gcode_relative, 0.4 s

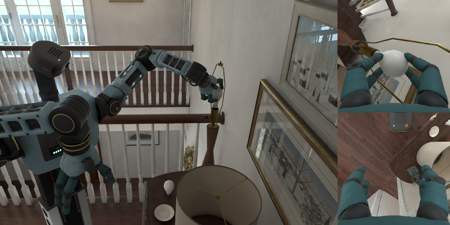R 493 -127 1475, 0 0 -100, 0 100 0, 112, tips 19 -66 131, 19 66 131, -19 66 131, -19 -66 131. L 399 592 1461, -2 76 -65, -2 65 76, 40, tips 19 28 130, 19 -29 131, -19 -31 131, -19 30 131. Camera 951 -326 1973, -58 64 -51, 74 68 1

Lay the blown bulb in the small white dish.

T1 G91 G1 X-0.3 Y-0.5 Z0.1
T2 G91 G1 X-26.1 Y-45.2 Z-2.6 A-0.8 B0.5 C-15.3 S25.6
